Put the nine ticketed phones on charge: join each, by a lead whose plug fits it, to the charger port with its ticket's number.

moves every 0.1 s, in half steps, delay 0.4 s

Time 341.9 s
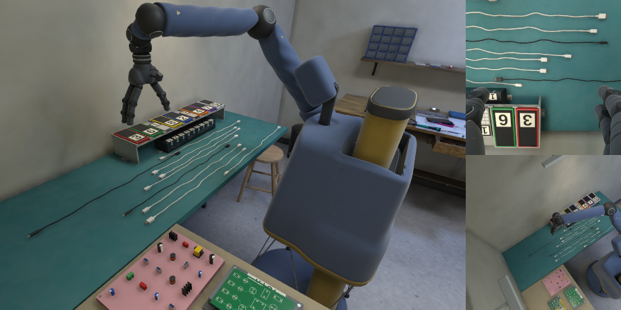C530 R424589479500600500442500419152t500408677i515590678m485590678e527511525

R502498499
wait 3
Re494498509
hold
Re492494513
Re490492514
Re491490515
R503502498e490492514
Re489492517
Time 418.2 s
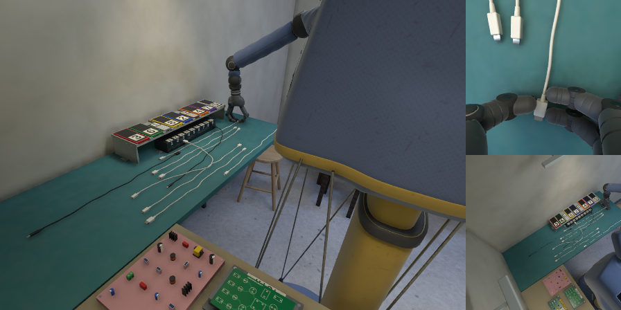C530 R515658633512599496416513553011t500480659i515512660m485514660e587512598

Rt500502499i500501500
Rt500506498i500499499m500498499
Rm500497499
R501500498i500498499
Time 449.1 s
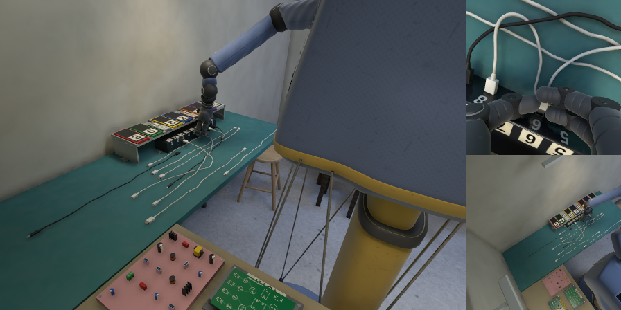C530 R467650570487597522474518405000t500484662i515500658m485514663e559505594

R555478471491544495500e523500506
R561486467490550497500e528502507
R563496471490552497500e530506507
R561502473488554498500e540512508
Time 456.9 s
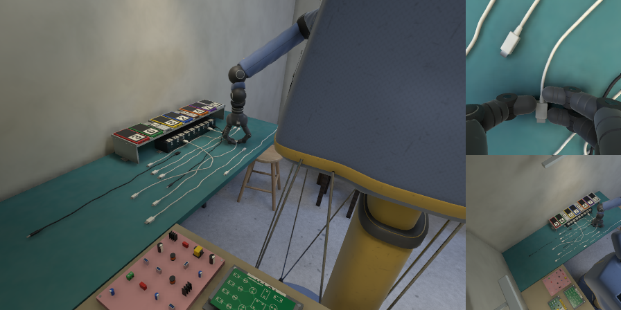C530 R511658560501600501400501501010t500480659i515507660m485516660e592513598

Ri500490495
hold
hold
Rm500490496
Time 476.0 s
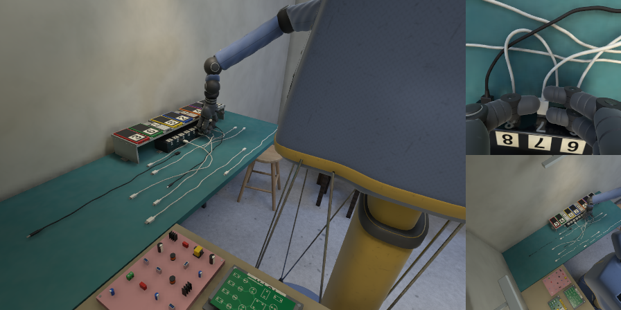C530 R472651579491599513446506416005t500484659i515509662m485515661e567507596

hold
hold
hold
hold
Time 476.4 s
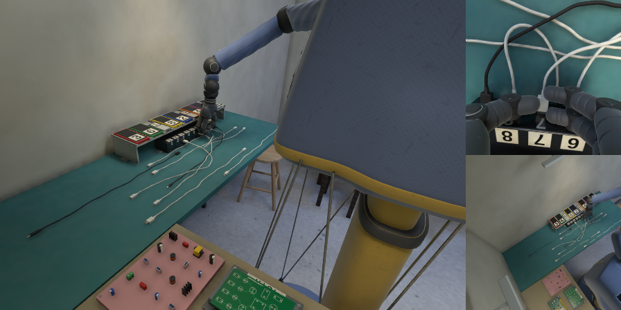C530 R470651580490599513447506416005t500484659i515509663m485515661e566508596

hold
hold
hold
hold
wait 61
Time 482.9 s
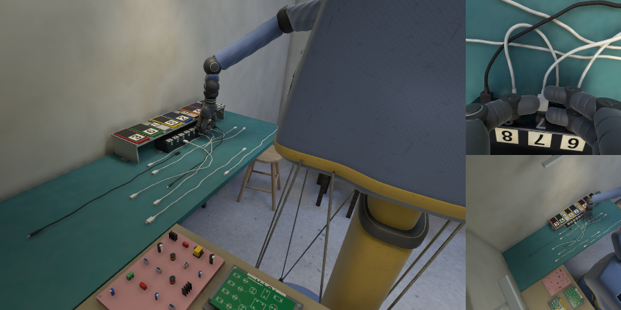C530 R470651580490599513447506416005t500484660i515509663m485514661e566508596

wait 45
R494496501503496500500
R494498501507492501500
R494498501511490499500e484496497
R494498501513488500500
R496500502501488506500
R496500505490488510500
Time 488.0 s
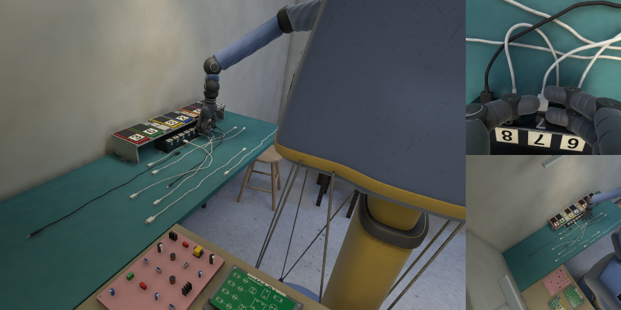C530 R470651580490599514448506415005t500484660i515509663m485514661e566507596

R496498505499492504500
R493498502511498499500
R489498501504500501500
R487498503491498505500
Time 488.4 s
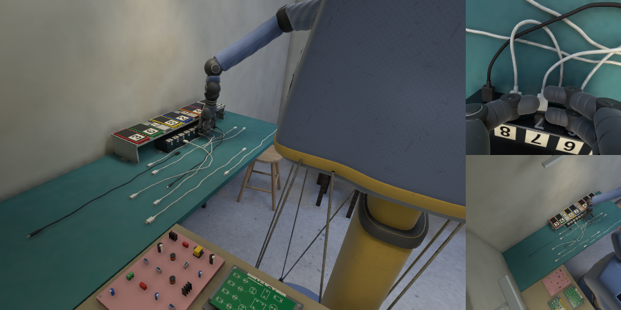C530 R470651580487598518455510411005t500484660i515509663m485514661e567507596

R491498505493498502500
R489498504503500500500
R487498503
hold
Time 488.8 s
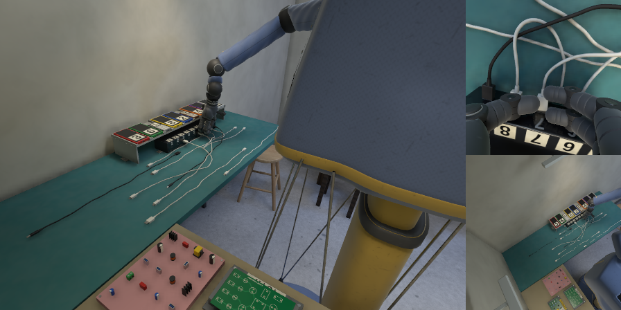C530 R471652580484597517459509409005t500484660i515509663m485514661e571507597

hold
R490496502503500500500t500518488i500482489m500485492e484494497
R492496501504500498500t500515491i500485491m500488494e480496496
R490496500505498497500t500513492i500487492m500490495
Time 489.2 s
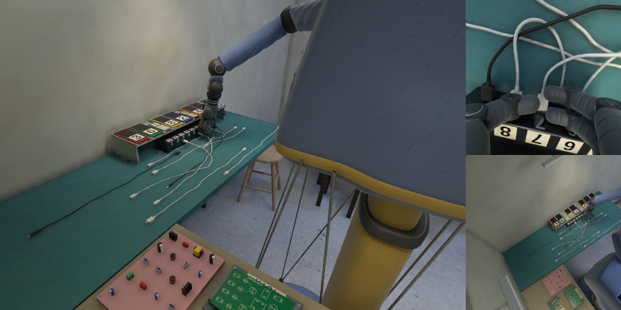C530 R471652580483597516459508409005t500484660i515509663m485514661e570507597

R491496498505498494500t500512493i500488492m500491495
R488496498500496497500t500511494i500489493m500492496
R488496498497494500500t500510494i500490494
R488496498500494500500m500493497
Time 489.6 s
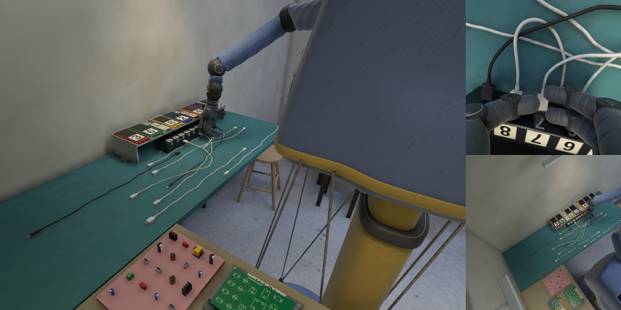C530 R471652580484597518460510409005t500484660i515509663m485514661e568506596

R488496498504496498500t500509494i500491494m500494497
R486496499503496500500t500509495
R486496499497496503500i500491495
R487496500
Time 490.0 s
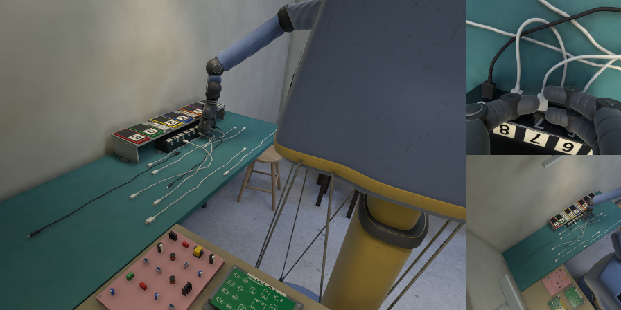C530 R470651580486597518462511408006t500483660i515509663m485514660e567506596

Rt500509495
R487496500500500500500
hold
hold
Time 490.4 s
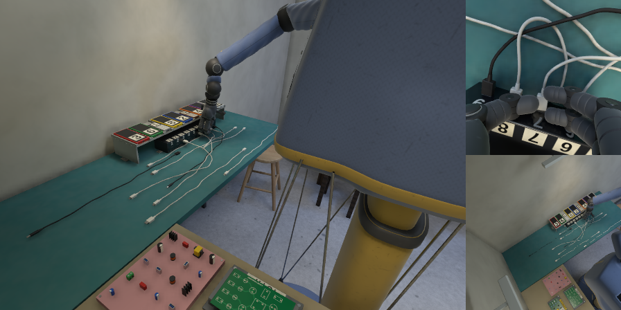C530 R470651580485597517465511407006t500483660i515509662m485513660e567506596

R488496498500498503500t500510495
R487496497502494504500
R488496495505492504500
R487496494507492504500
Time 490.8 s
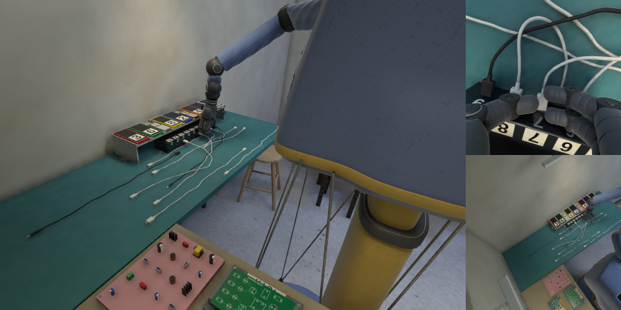C530 R470651580486597517465511407006t500483660i515509662m485513660e567506596

R487496494502492507500
R487494494498490509500
R487494494501490506500
R485494493505492504500
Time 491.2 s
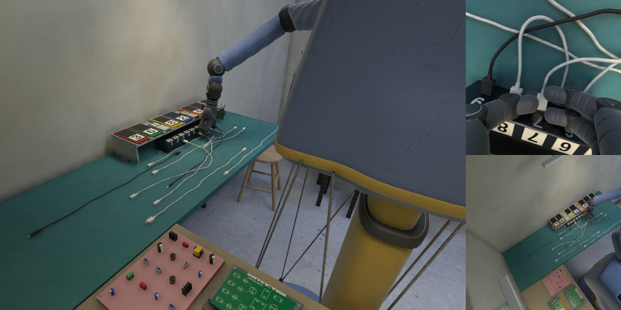C530 R470651580483597518468512406006t500482660i515509662m485512660e568506596

hold
R484494494499494502500
hold
R484494494
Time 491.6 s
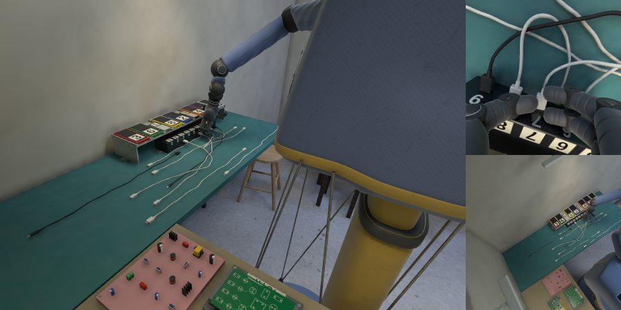C530 R470651580478596519472512405006t500481661i515509662m485511660e572506597

hold
hold
R485494493502498501500t500511494
R488494493502500504500t500510495i500493496m500501501
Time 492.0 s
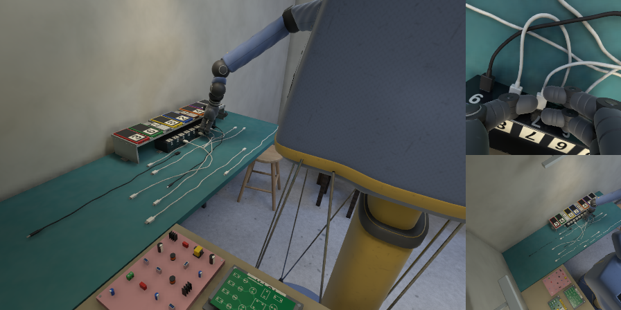C530 R470651580477596519473512405005t500481661i515509662m485508658e573507597

R488494493501500506500t500509495
R489492494501502506500t500508495m500502501
R489492494505502504500i500494497
R488492493507500501500t500508496
R487492494503498503500
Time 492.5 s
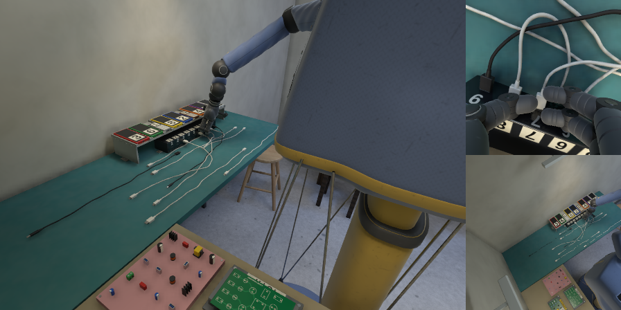C530 R470651580476595520471513405005t500481661i515509662m485508658e573507597

R487492497498498506500
R488494498m500501501e504496501
R488494498502498501500i500495498e487496497
Re487500497
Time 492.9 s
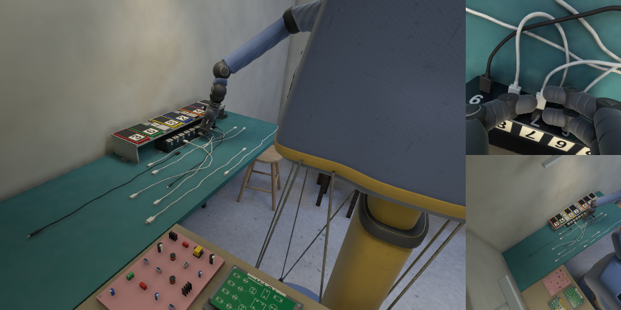C530 R470651580475594523469515406006t500480662i515508662m485510659e573508597

Rt500508496
hold
hold
R497494497500500500500t500507496i500496498m500501501
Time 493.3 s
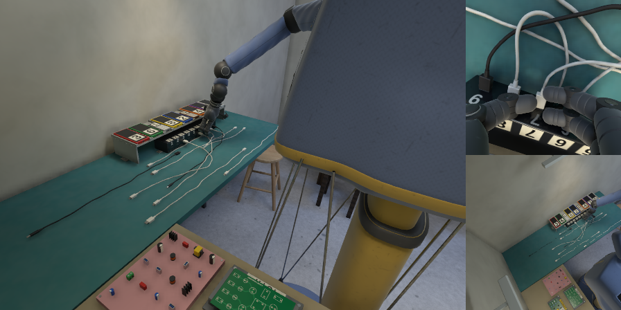C530 R469651580473594522469513406007t500480662i515508662m485510659e574507597

R503494497t500504496i500502498m500505501
R504496498t500500497i500509498m500508501
R504496498500498500500t500498498i500511499m500508501
R507494495500496497500t500498498i500510499
R509496495498494496500i500505500
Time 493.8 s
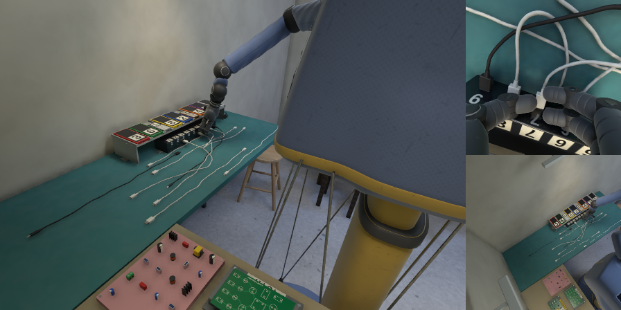C530 R470651580474594522468514406007t500480662i515508662m485510659e574507597

R512498492496488492500
R516500490495482488500
R516502490493478484500
R515504489493478481500
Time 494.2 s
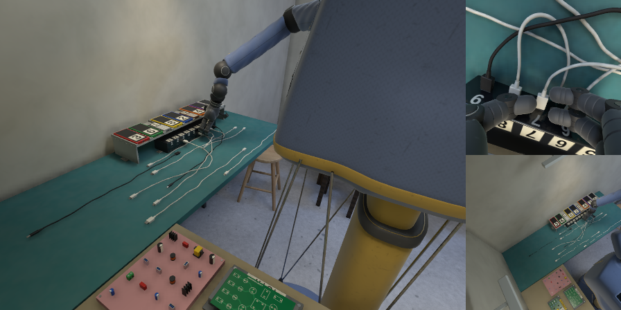C530 R470651580474594522470514406016t500479659i515518660m485518660e575506597

R512500489495480481500
R508498494497482485500
R504498495499490492500
hold
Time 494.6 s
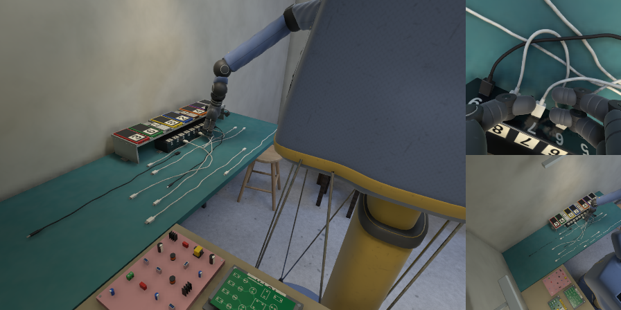C530 R474652578480597515483512402018t500479658i515520660m485519661e574505597

hold
R501496498500500500500
Rt500505500i500496500m500495499
Rt500506500i500495500
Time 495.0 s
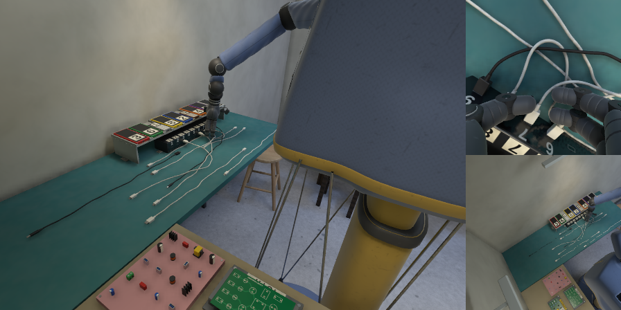C530 R475652577489599511497510401018t500479658i515520660m485519661e569504597

Rm500495500
Rt500501500i500495500m500495500
Rt500498500i500495500m500495500
Ri500495500m500495500
Ri500494500m500495500
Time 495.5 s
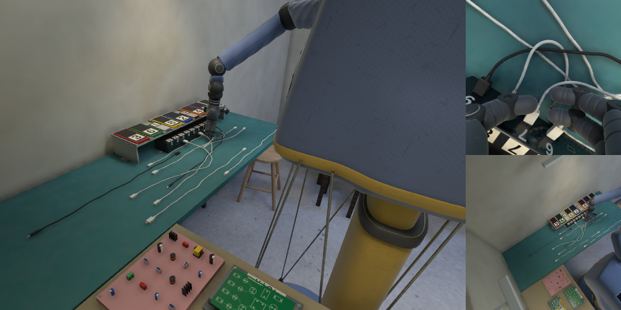C530 R476652577489599510497510401012t500482658i515518660m485516660e569504597

Ri500494499m500495500
Ri500494499m500495500
Ri500494499m500495500
Ri500494499
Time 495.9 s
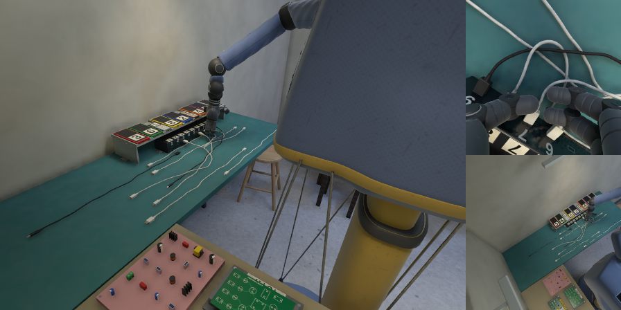C530 R476652577489599511497510401007t500482659i515513661m485511660e569504597

Rt500502500i500499499m500499500
Rt500507497i500496497m500496497
R497498500t500513494i500492495m500492495
R493498502m500492495
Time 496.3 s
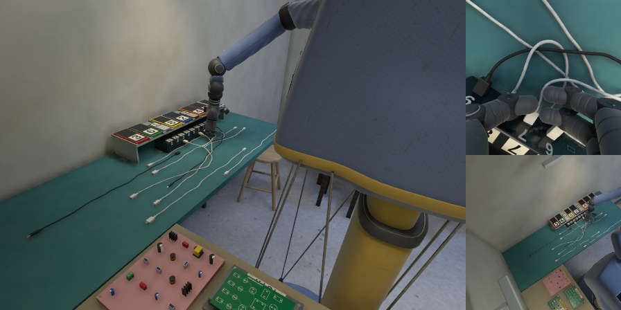C530 R476652577489599511497510401002t500482659i515508661m485505660e569504597

R491496505
R486496507t500512493i500493496m500487493
R484496507t500513492i500491495m500485492
R485496509t500513492i500490494m500484491
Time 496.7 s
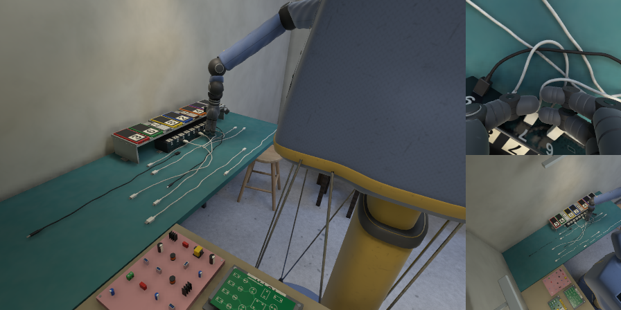C530 R475653577489599510497510401000t500485659i515504659m485505661e568504596

Rt500514491i500488493m500482490
R488498508t500515490i500486492m500481489
Rm500481488
Ri500488493
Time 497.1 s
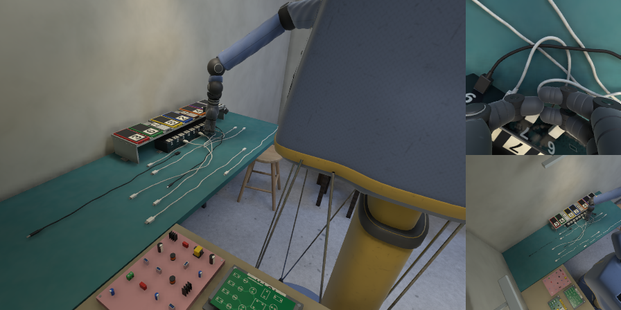C530 R474652578490599510497510401000t500489657i515503659m485506661e567504596

Rt500511493i500488493
hold
Rm500481489
hold
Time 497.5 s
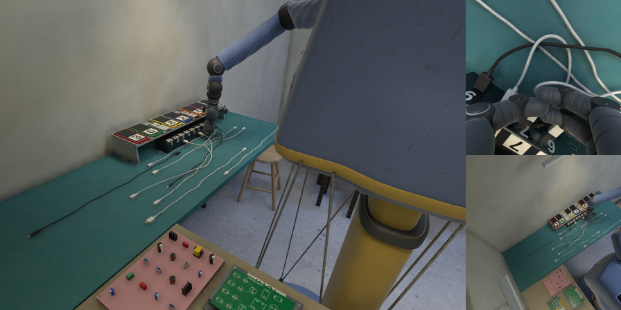C530 R474652578489599510498510401000t500495654i515500657m485506661e567504596

hold
hold
hold
hold
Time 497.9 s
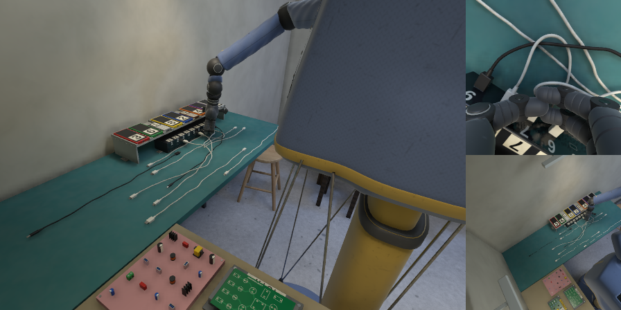C530 R474652578489599510498510401000t500495655i515500658m485506661e567504596

hold
hold
hold
hold
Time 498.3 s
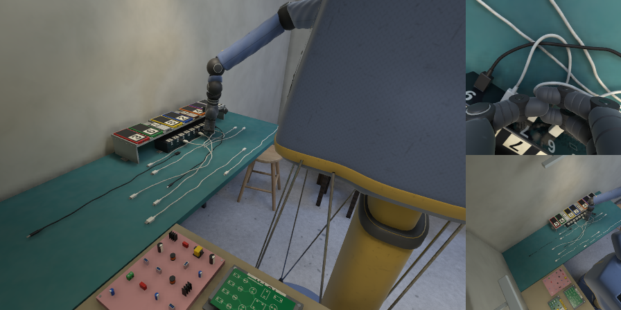C530 R474652578489599510498510401000t500495655i515500658m485506661e567504596

hold
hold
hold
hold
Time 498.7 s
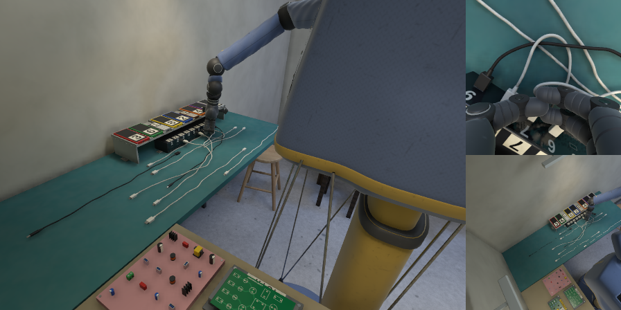C530 R474652578489599510498510401000t500495655i515500658m485506661e567504596

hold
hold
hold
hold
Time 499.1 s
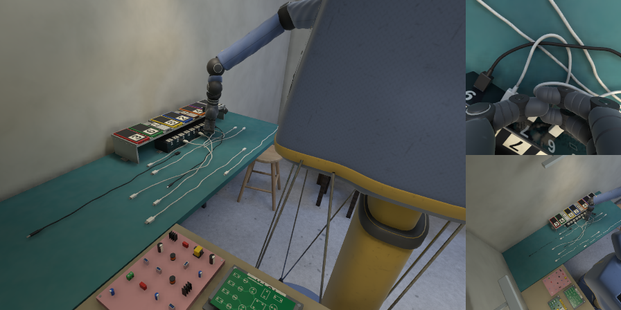C530 R474652578489599510498510401000t500495655i515500658m485506661e567504596

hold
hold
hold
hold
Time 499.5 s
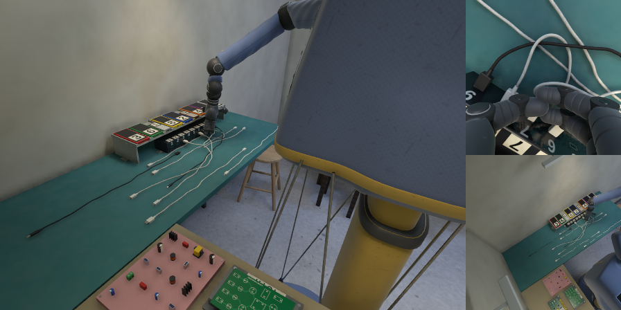C530 R474652578489599510498510401000t500495655i515500658m485506661e567504596

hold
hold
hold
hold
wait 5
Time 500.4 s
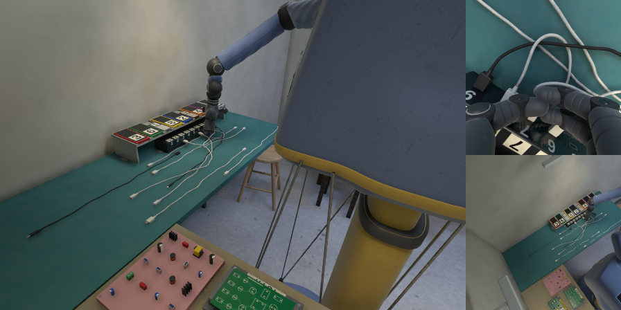C530 R474652578489599510498510401000t500495655i515500658m485506661e567504596

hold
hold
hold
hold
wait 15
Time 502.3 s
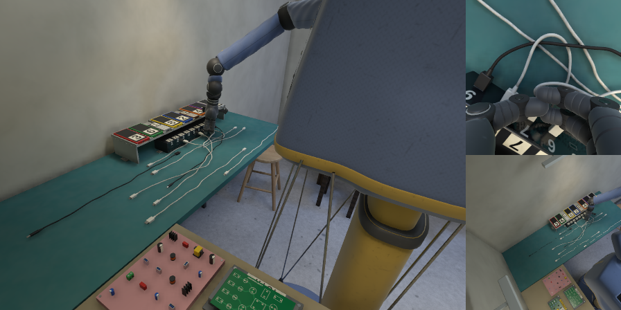C530 R474652578489599510498510401000t500495655i515500658m485506661e567504596

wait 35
R499496502t500508494i500492494m500484490e496496499
R505496497500500500500t500498499i500504499m500497495
R505498497t500487504i500514502m500510499
R505496497t500484505i500514502m500514500
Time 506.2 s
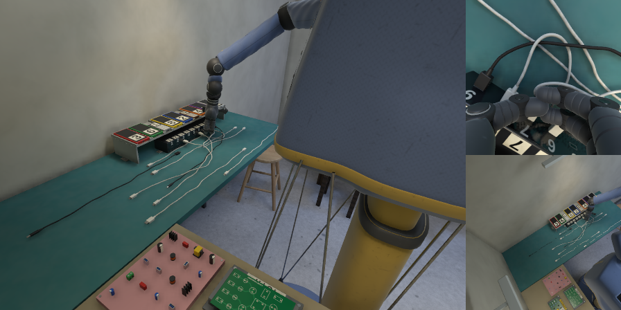C530 R474652578489599510498510401000t500495655i515500658m485506661e567504596

R504486495t500486505i500517503m500514502
R504476495500502500500t500491503m500508501
R505468497498510499500t500497500i500508501m500503500
R507462501498522499500i500503500
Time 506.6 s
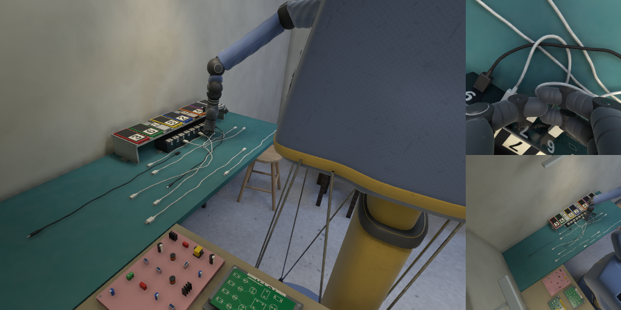C530 R474653578489599510498510401000t500489656i515507658m485509659e567503596

R512458505498534499500
R518458510497542497500i500499500
R526462516497548497500t500501500e516486503
R529468521497552497500
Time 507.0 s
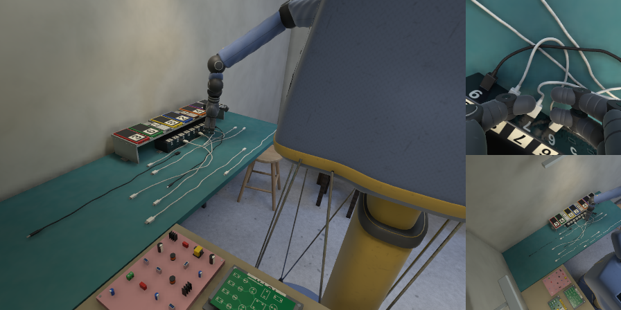C530 R475648578490599510495510401019t500478659i515520660m485520660e569501597

R532476524497554497500
R534486525497556497500
R534494528497556497500
R532500527496556499500e522506502
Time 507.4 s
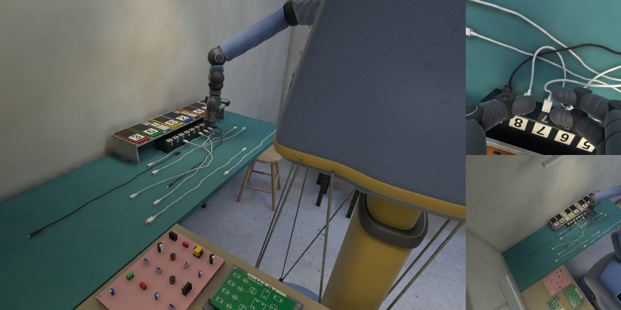C530 R479640580494599511464508407019t500478659i515520660m485520660e573498598

R531504526496556499500
R531506526497556500500
R531508526497556500500
R532512524497556500500
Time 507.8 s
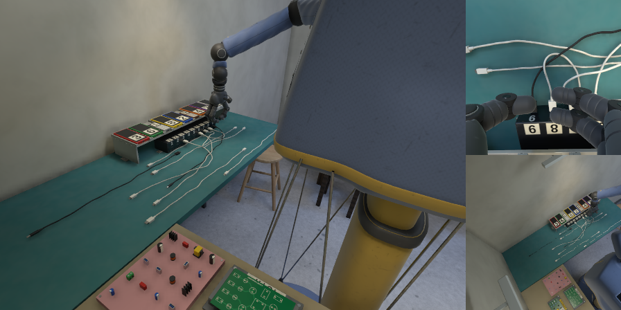C530 R486637587499600509429506430018t500479659i515520660m485520660e580499598

R531510526497556503500e526512500
R534514525497554503500
R534514528497554503500
R534516528497554503500
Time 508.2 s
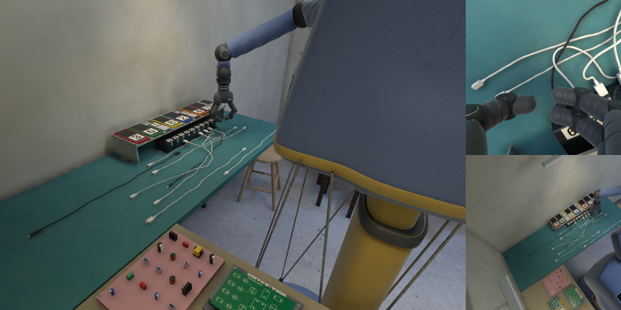C530 R493639593502600505406504467018t500479659i515520660m485520660e586501599

R532514527497550503500
R532514524499544502500
R527516520500536503500e521506499
R521516515500528503500
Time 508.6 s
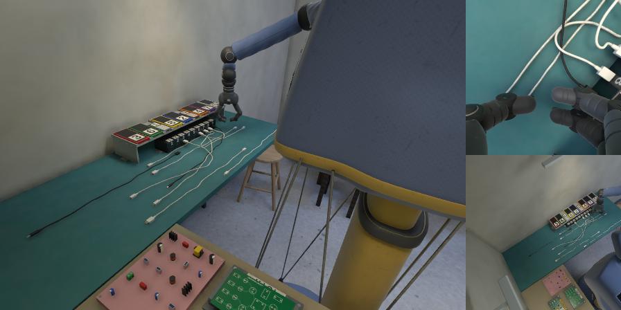C530 R501643599502600502400502510018t500479659i515520660m485520660e593504599

R514512509500520503500
R507510501500512500500
R503506497500506500500
R500500497
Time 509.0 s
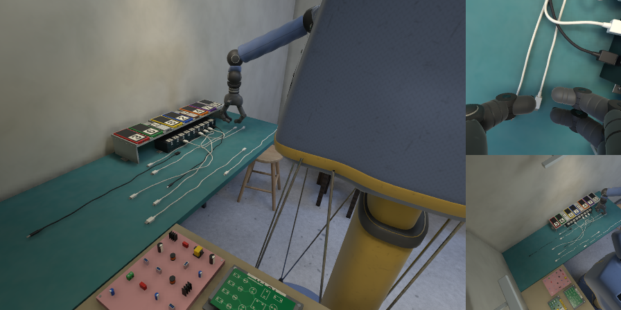C530 R507647605501600500410501543018t500479659i515520660m485520660e600506599

hold
hold
R501506498500498500500
R503516500502496501500
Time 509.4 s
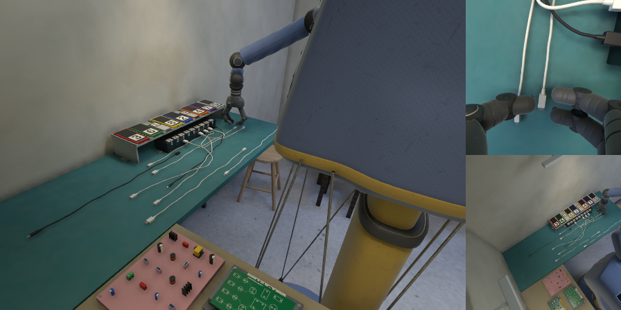C530 R509650606500600499415500552018t500479659i515520660m485520660e601507598

R503522500503496500500
R501524498501496498500
R500520497
R501514498
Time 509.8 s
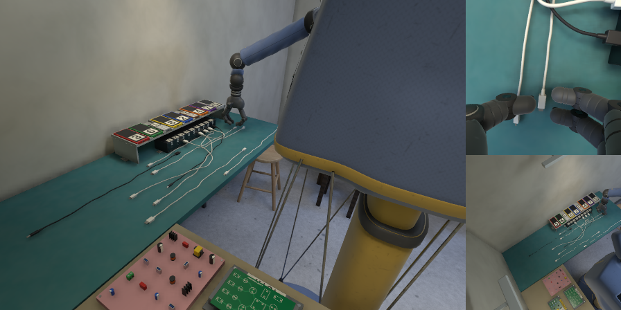C530 R509652607500600500414500552018t500479659i515520660m485520660e601507598

R501508498
R501504498
hold
hold
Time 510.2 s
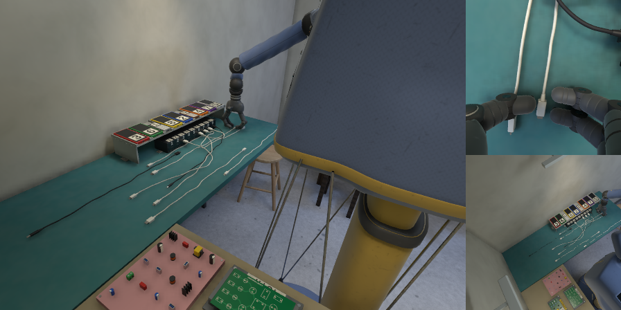C530 R509657607501600500413500550018t500479659i515520660m485520660e599510598

Ri500501500
Rt500504500i500495500m500495500
R503500497
Rt500504500
R501502496t500504500i500495500m500495500
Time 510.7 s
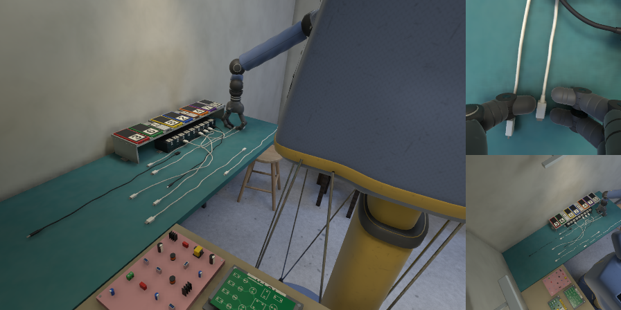C530 R509658607500600500413500550018t500479659i515519660m485520660e599511598

Ri500496500m500495500
Rt500503500i500496500
Rt500498500i500496500m500501500
R503500497i500495500
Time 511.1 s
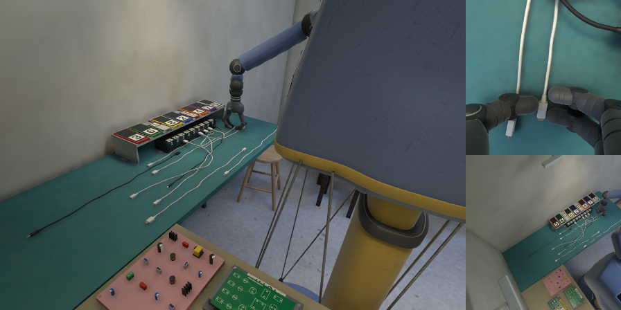C530 R509658607500600500413500550010t500483658i515515660m485516660e599511598

hold
R503502497i500495500
Ri500495500
hold
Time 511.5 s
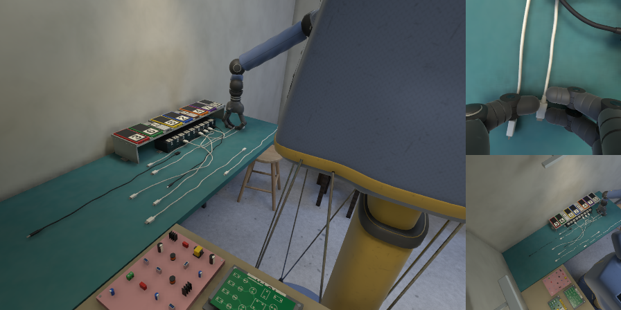C530 R509658607500600500413500550007t500483658i515511660m485514660e599511598

Ri500495501
Rt500503499i500499499m500499499
Rt500508497i500496497m500495498
Rt500512494i500492495m500491496
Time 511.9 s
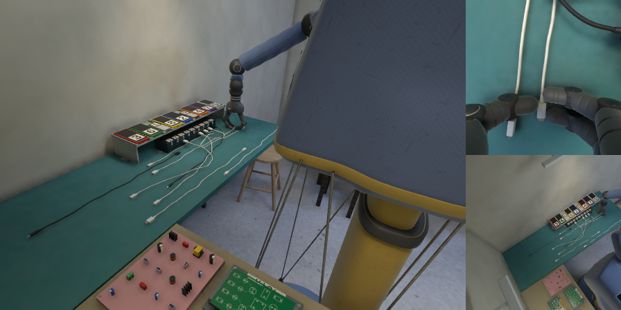C530 R509658607500600500413500550007t500482658i515508660m485514659e599511598

Rt500512494m500491496
Rm500491496
hold
Ri500491495
